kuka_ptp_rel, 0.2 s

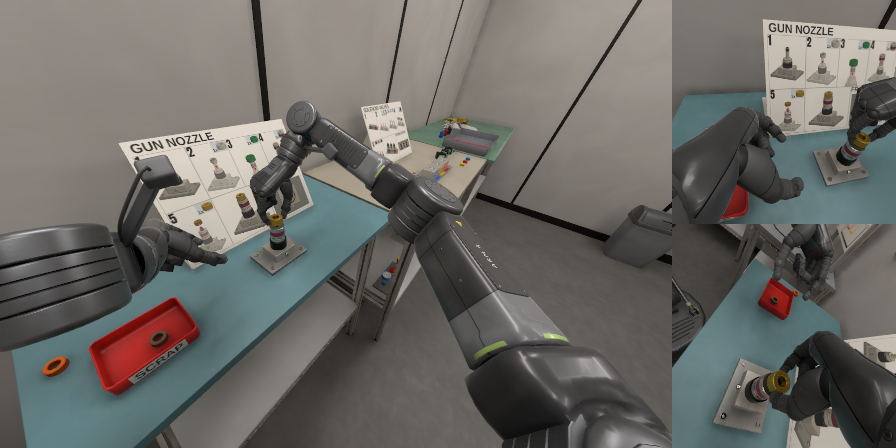R joints 102 27 -72 53 117 -97 -71, 591 -157 123, 0 0 -100, -22 97 0, 15, tips 14 26 124, 15 66 125, 7 45 62, -10 43 56, -22 42 51. L joints 107 30 -81 124 50 -86 135, 497 -11 157, 30 -60 -74, -89 -45 0, 35, tips 15 -12 124, 15 -81 126, 7 -43 74, -10 -40 66, -22 -40 59. Torso joints 188. Base. Camera 152 -46 436, 68 -44 -59, -49 -87 8

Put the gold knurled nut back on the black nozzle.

R: PTP_REL {A1 -0.32, A2 0.10, A3 0.03, A4 0.21, A5 -0.13, A6 0.22, A7 -0.08}
R: GRIP(0.3)
L: GRIP(35.6)
